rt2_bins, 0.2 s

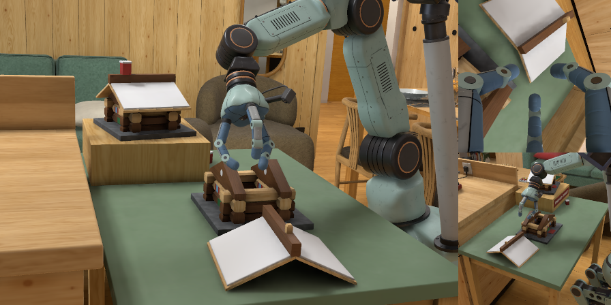R 411 352 150, -7 64 -76, 80 49 34, 46, tips 0 -31 147, 27 16 147, -27 16 146. Base. Camera 586 1374 426, -13 -96 -25, -99 12 6

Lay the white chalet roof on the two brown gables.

0 119 161 123 127 130 125 172 128 128 128 128 128 128 128 128 128 128 128 128
